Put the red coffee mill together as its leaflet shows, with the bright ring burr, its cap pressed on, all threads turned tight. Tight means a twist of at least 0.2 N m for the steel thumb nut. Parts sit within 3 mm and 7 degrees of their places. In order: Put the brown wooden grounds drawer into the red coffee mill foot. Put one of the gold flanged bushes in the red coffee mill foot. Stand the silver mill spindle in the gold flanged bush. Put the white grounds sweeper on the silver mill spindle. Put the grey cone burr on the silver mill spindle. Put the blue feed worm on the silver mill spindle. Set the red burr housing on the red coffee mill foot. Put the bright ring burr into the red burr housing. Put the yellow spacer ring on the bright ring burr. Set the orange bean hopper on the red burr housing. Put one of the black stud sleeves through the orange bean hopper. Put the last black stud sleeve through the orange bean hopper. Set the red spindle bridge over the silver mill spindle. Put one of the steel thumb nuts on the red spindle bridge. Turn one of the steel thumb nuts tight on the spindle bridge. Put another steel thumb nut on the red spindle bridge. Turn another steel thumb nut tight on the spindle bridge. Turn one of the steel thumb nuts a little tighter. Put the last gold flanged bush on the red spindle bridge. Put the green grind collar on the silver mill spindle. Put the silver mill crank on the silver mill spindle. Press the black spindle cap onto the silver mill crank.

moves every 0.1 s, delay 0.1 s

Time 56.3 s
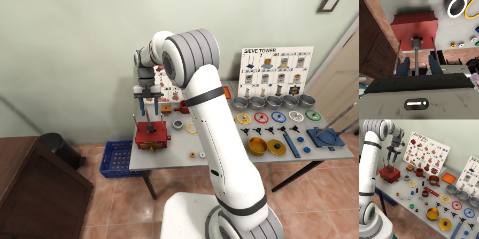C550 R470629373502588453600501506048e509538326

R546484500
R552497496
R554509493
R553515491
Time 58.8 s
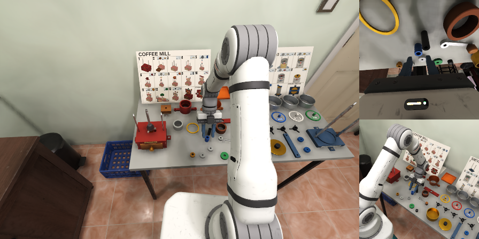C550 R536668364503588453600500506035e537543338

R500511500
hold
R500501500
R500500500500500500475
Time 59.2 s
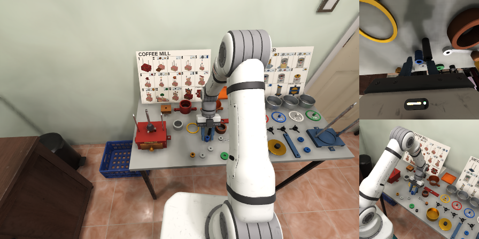C550 R536672364503588453600500506035e537545340

hold
hold
hold
hold
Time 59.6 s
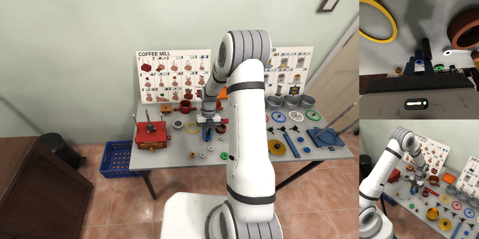C550 R536673364503588453600500506020e537545340

hold
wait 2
R495492499
R490483499
R483471499
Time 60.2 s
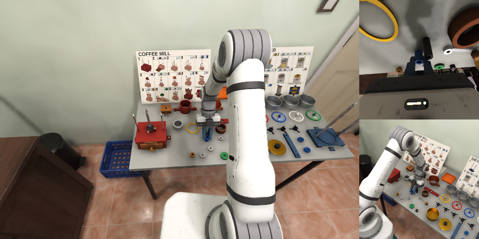C550 R534668364503588453600500506020e536543338

R478463499
R474456499
R472453498
R470453498
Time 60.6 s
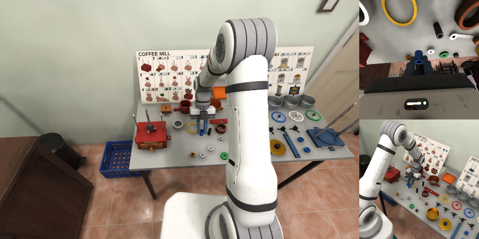C550 R525653363503588453600500506020e532534329

R467454498
R464456498
R462458498
R459462498
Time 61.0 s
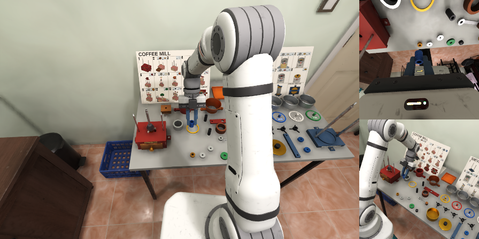C550 R511635362503588453600500507020e527527319

R456465498
R453468498
R451471498
R450475498
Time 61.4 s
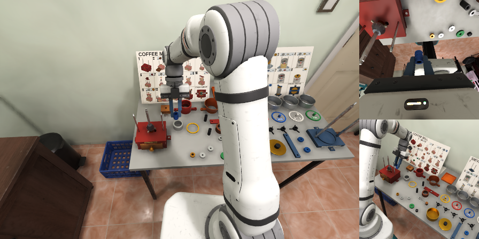C550 R490620361503588453600500507020e521525314

R449479498
R451482498
R456485497
R467490498
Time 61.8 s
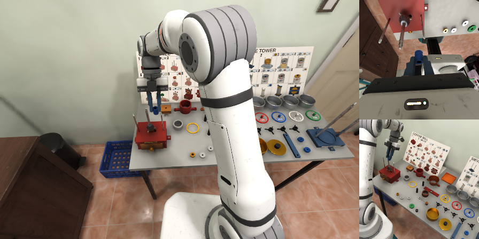C550 R473614360503588453600500507020e513527314

R478494499
R488496500
hold
hold
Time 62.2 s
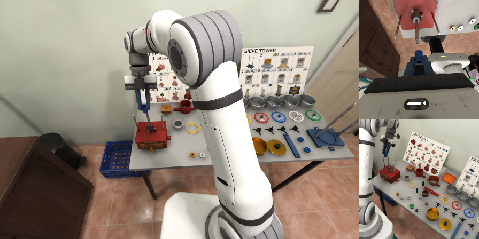C550 R466612360502588452600501506020e510529314

R500500500
hold
hold
R500501505
R500502511
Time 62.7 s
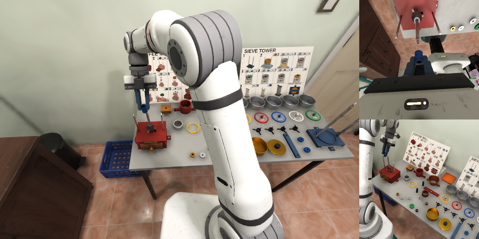C550 R466612361502588453600501506020e510529315

R499503515
R499504515
R499509509
R500514504
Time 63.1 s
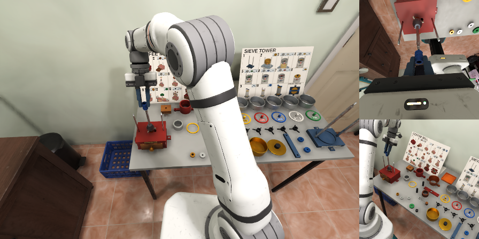C550 R466614366503588452600501506020e509532319

R500517500
R501518500
R500523500
R500528500
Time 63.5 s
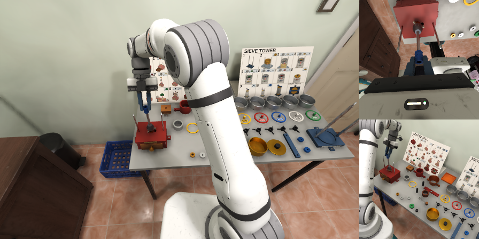C550 R466623366502588452600501506020e507534321

R500537499
R500542499
R501537500
R500528500
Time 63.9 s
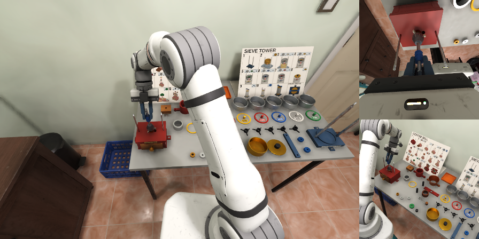C550 R466638366503588452600501506020e505539325

R500517500
R500511499
R500505500
hold
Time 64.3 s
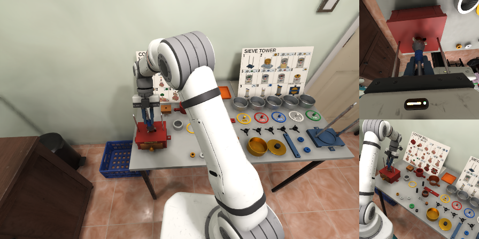C550 R466642366502588452600501506020e504541327

hold
R500501500500500500511
hold
hold
hold
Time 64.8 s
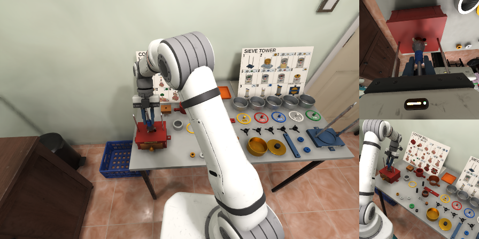C550 R466643366502588452600501506031e504542327

hold
hold
R500491502
R500481505
R500468510
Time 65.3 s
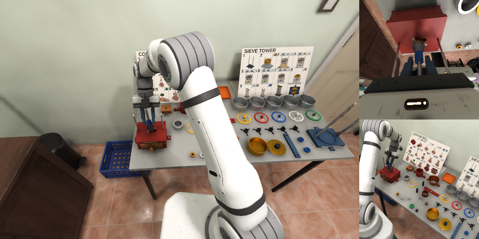C550 R466639367502588452600501506031e504541326

R500461513
R503463516
R508474518500500500540
R516492523500500500540
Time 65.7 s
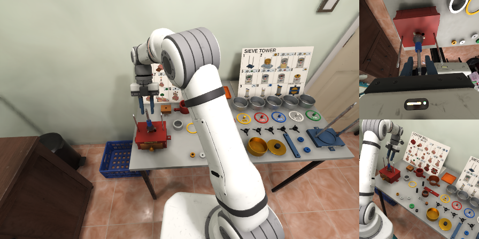C550 R467627372502588453600501506031e507539326

R523508527500500500540
R530521532500500500540
R533527535500500500536
R535530536
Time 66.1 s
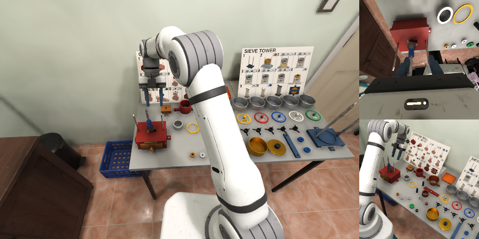C550 R478632385502588452600501506062e510546335

R536530535
R535530535
R535530535500501500500
R535530536
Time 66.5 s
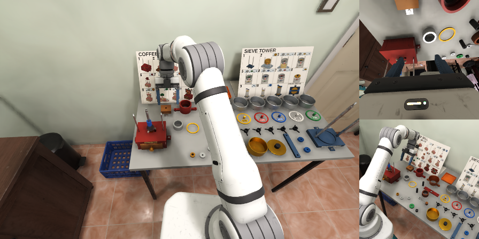C550 R492644400502588452600501506080e516558346

R535529535
R532527533
R528524529
R522519522
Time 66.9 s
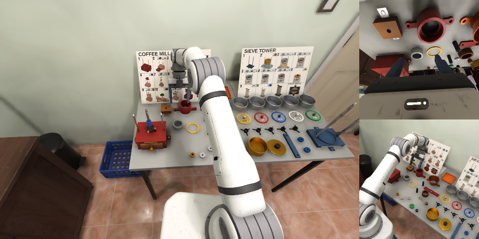C550 R505655413502588452600501505080e522575355

R516513515
R508506508
R503502504
hold
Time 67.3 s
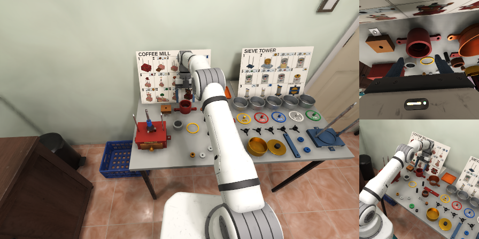C550 R509658418502588452600501505080e524582358

hold
hold
R500509499
R500518499
R500523499500499500500
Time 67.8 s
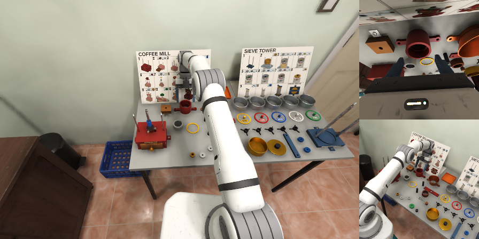C550 R509660418502588452600501505080e524583359

R499519500
R499511500
R500505500
hold
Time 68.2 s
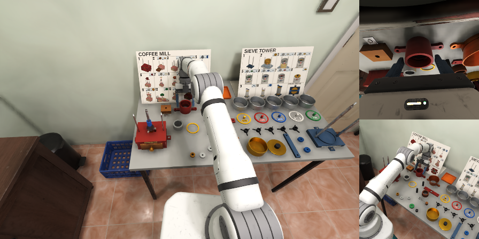C550 R509667418502588452600501506080e523586359

hold
R500499499500500500479
hold
hold
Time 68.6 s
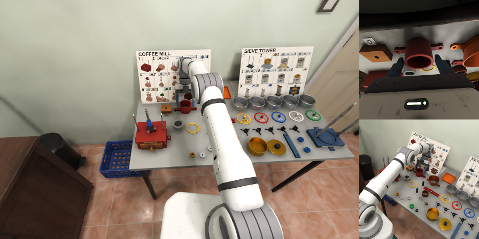C550 R509667418502588452600501506070e523586359

R500500500
hold
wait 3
R499491500
R498480498
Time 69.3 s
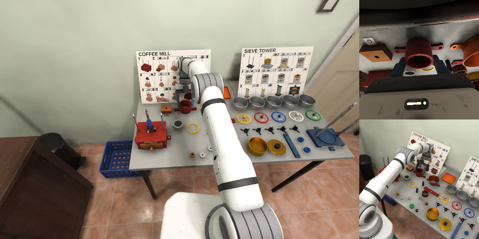C550 R509667418502588452600501506070e523586359

R493465493
R488455487
R480452479
R474454472
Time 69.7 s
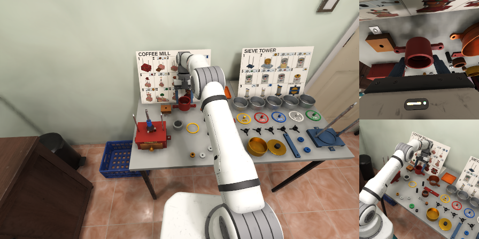C550 R506654414502588452600501506070e522572354

R471457467
R470457467
R470457467
R469457468
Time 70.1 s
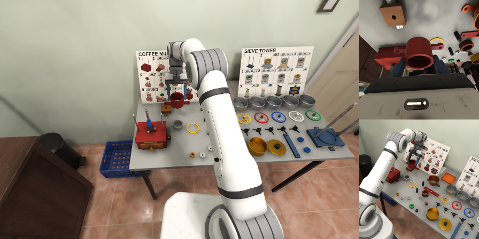C550 R493635399502588453600501506070e517554343

R470457467
R470457468
R470457467
R470458468
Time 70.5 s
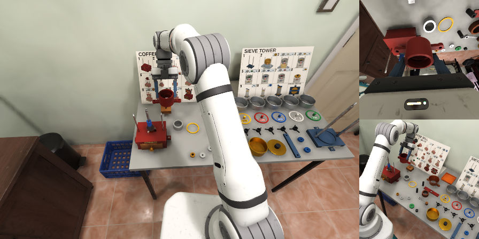C550 R481618386502588453600501506070e513542332

R471459469
R474463472
R479472477
R484483482
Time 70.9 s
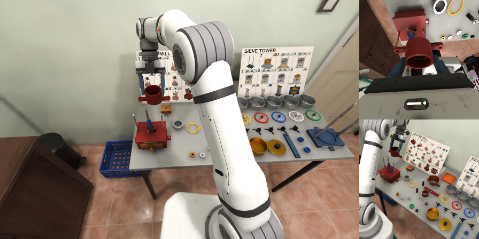C550 R470604375502588453600501506070e511534322

R490498489
R495508494
R498510498
R500504500
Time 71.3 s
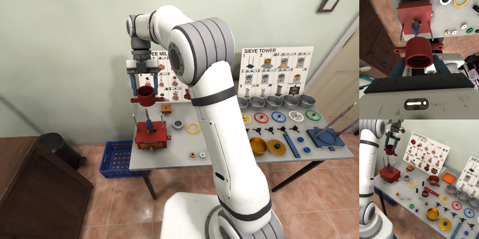C550 R468606371502588452600501506070e510533321

hold
hold
hold
R499503495
R497508489
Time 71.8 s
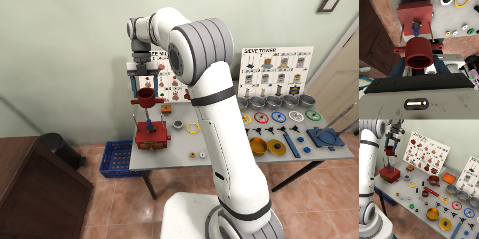C550 R468607371502588452600501506070e510533320

R496512484
R496513484
R498514490
R500514496
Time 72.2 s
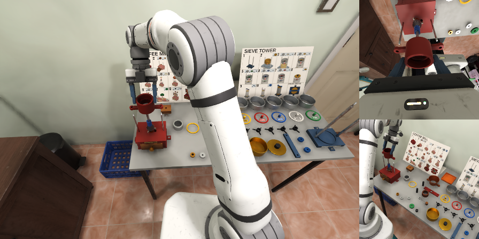C550 R466612366502588452600501506070e509532318

R500512500
R500509500
R500507500
R501506500
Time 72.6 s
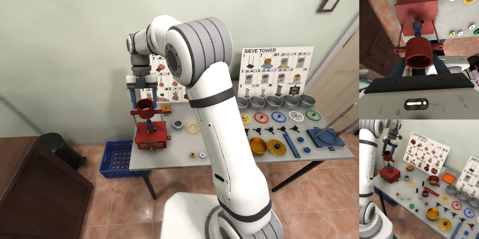C550 R466617365502588452600501506070e508533319

hold
R500500500
hold
hold
R500506500
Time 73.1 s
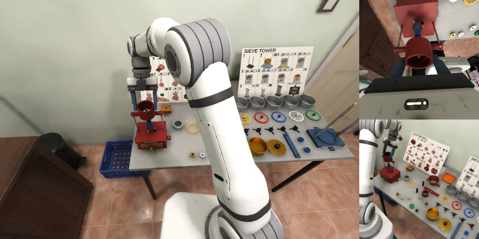C550 R466618366502588452600501506070e508533320

R501514500
R501526500
R500533500
R500538500
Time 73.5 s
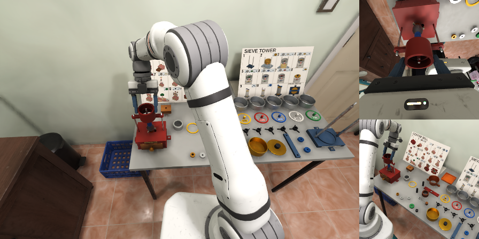C550 R466628366502588452600501506070e507536322

R500539500
R501537500
R501533500
R500525499
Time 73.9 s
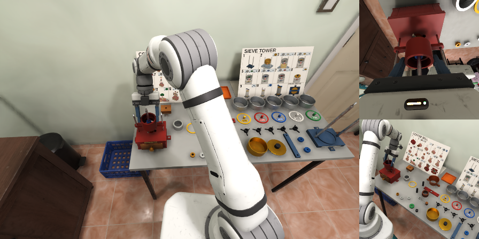C550 R466644366502588452600501506070e504542327

R500517499
R500510500
R501507500
hold
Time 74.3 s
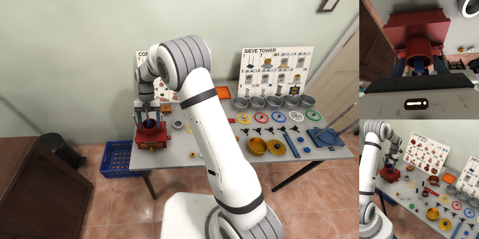C550 R466650366502588452600501506070e503544329

R500500500
hold
hold
R500501500500500500510
R500501500500500500508
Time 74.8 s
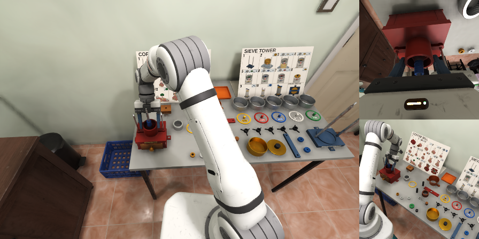C550 R466650366502588452600501506076e502545329

hold
hold
hold
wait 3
R500492503
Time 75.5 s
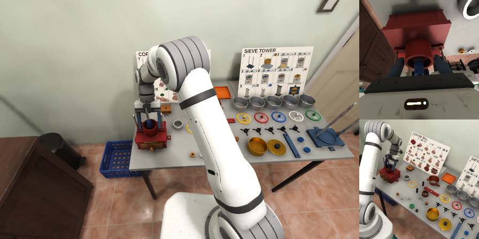C550 R466650366502588452600501506078e502545329

R500482507
R501470514
R503464518
R509464523
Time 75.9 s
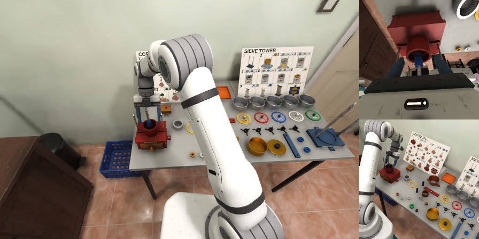C550 R466640371502588452600501506078e504543329

R516470524500500500490
R525487522
R532504518
R537522514
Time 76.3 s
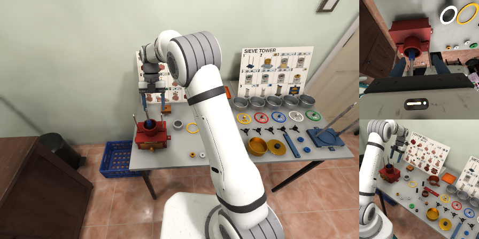C550 R477634380502588452600501506068e509543332

R539532511
R540539509
R539540508
R534539507
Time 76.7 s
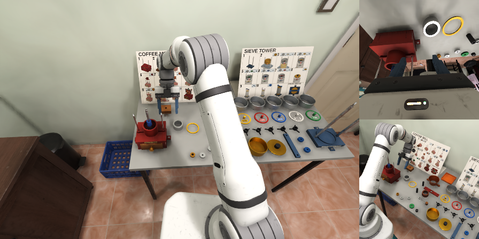C550 R493650384502588452600501506068e515548338

R526536505
R515529503
R507521501
R502512500
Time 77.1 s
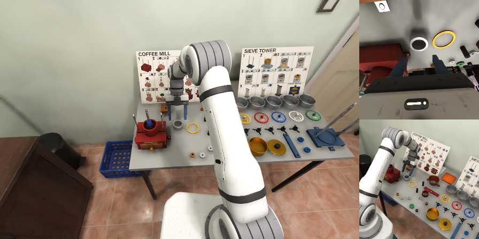C550 R499661386502588452600501506068e518553343

R500505500
hold
hold
R500508500
R500516500
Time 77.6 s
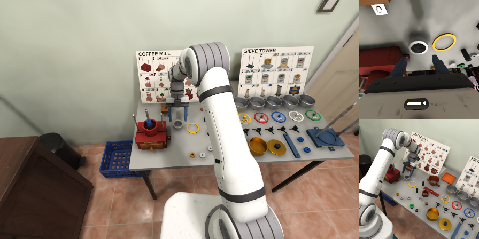C550 R499662386502588452600501506068e518554344

R500520500
R500517500
R500511500
R500505500
